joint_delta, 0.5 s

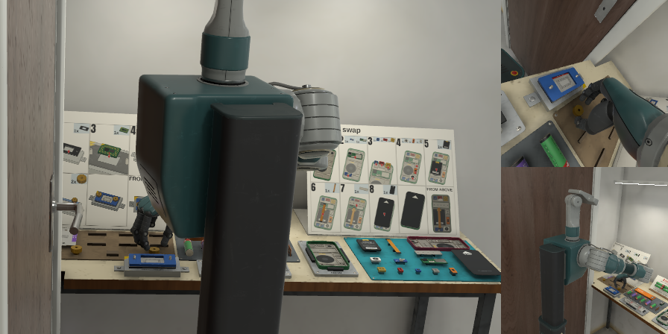R joints 65 28 -85 58 116 -66 -88, 573 -66 33, -1 4 -100, -24 97 4, 34, tips 15 22 124, 24 72 125, 6 72 125, -10 40 66, -21 39 59. Torso joints 777. Base. Camera -1098 444 768, 88 -39 -29, -38 -92 9

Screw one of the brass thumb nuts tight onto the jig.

R486488504477497504483501t500500500i500500500m500500500r500500500l500500500 B500500500
